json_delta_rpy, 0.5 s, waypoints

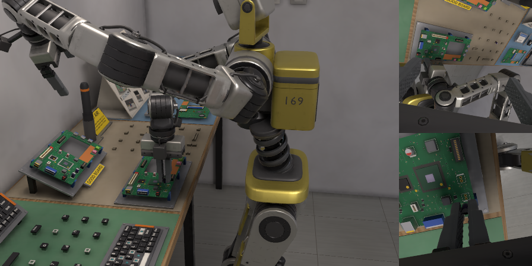R 269 92 921, 0 0 -100, -100 0 0, 9. L 475 180 1243, -9 -54 -83, 16 -83 53, 110. Base. Camera -37 1197 1569, 17 -90 -41, -98 -18 -2

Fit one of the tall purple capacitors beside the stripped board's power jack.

{"right": {"position": {"x": -0.9, "y": -1.3, "z": -13.2}, "rotation": {"roll": 0.0, "pitch": 0.0, "yaw": 0.1}, "grip": 0.05}, "left": {"position": {"x": 0.0, "y": 0.1, "z": 0.0}}, "base": {"forward": 0.0, "left": 0.1, "turn_left": 0.0}}
